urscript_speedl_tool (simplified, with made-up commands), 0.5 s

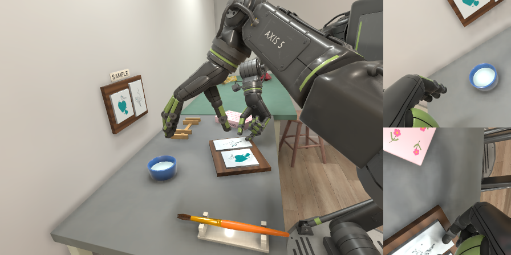R 145 300 632, -59 58 -56, 71 70 -3, 8, tips 15 30 125, 15 63 125, 7 44 75, -10 40 66, -22 39 59. L -3 168 411, 0 100 0, 99 0 -15, 96, tips 15 12 123, 21 -106 124, 4 -106 125, -13 -107 122, -28 -104 102. Base. Camera 341, -4 38 93, 99 11 0

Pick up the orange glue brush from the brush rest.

right: speedl(in_tool([-0.024, -0.028, -0.036, 0.00, 0.00, 0.00]), a=5)
right: rq_move(232)
right: set_thumb([0.000, 0.000, 0.000])
right: set_index([-0.001, -0.002, -0.001])
right: set_middle([0.000, 0.000, 0.000])
right: set_ring([0.000, 0.000, 0.000])
right: set_little([0.000, 0.000, 0.000])
left: speedl(in_tool([0.000, 0.000, 0.000, 0.00, 0.00, 0.00]), a=5)
left: rq_move(0)
left: set_thumb([0.000, 0.000, 0.000])
left: set_index([0.000, 0.000, 0.000])
left: set_middle([0.000, 0.000, 0.000])
left: set_ring([0.000, 0.000, 0.000])
left: set_little([0.000, 0.000, 0.000])
set_base([0.000, 0.000, 0.000])
